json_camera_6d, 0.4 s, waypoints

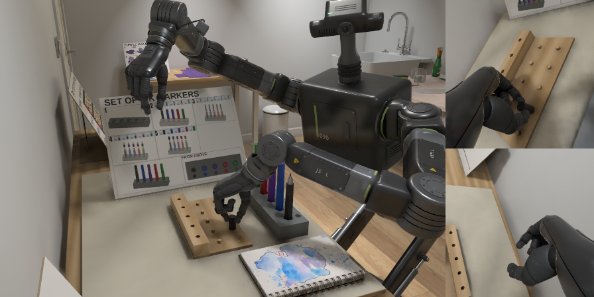R -159 -96 900, 1 94 35, -46 31 -83, 17, tips 15 25 124, 15 69 126, 6 44 74, -10 40 66, -21 39 60. L 22 166 942, 1 94 35, 95 10 -29, 3, tips 15 -33 124, 16 -59 125, 6 -43 70, -10 -40 62, -21 -39 56. Base. Camera 536, -2 -94 -35
{"right": {"position": [-0.159, -0.096, 0.900], "rotation": [0.886, 0.151, -0.439, -0.464, 0.314, -0.828], "gripper": 0.017, "thumb": [0.015, 0.025, 0.124], "index": [0.015, 0.069, 0.126], "middle": [0.006, 0.044, 0.074], "ring": [-0.010, 0.040, 0.066], "little": [-0.021, 0.039, 0.060]}, "left": {"position": [0.022, 0.166, 0.942], "rotation": [0.301, -0.337, 0.892, 0.953, 0.096, -0.286], "gripper": 0.003, "thumb": [0.015, -0.033, 0.124], "index": [0.016, -0.059, 0.125], "middle": [0.006, -0.043, 0.070], "ring": [-0.010, -0.040, 0.062], "little": [-0.021, -0.039, 0.056]}, "base": [0.000, 0.000, 0.000]}

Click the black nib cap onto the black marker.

{"right": {"position": [-0.159, -0.096, 0.900], "rotation": [0.886, 0.152, -0.438, -0.464, 0.314, -0.828], "gripper": 0.017, "thumb": [0.015, 0.024, 0.124], "index": [0.015, 0.069, 0.126], "middle": [0.006, 0.044, 0.074], "ring": [-0.010, 0.040, 0.066], "little": [-0.021, 0.039, 0.060]}, "left": {"position": [0.023, 0.151, 0.937], "rotation": [0.301, -0.337, 0.892, 0.954, 0.096, -0.286], "gripper": 0.000, "thumb": [0.018, -0.061, 0.112], "index": [0.021, -0.032, 0.112], "middle": [0.006, -0.044, 0.066], "ring": [-0.010, -0.040, 0.060], "little": [-0.021, -0.039, 0.054]}, "base": [0.000, 0.000, 0.000]}
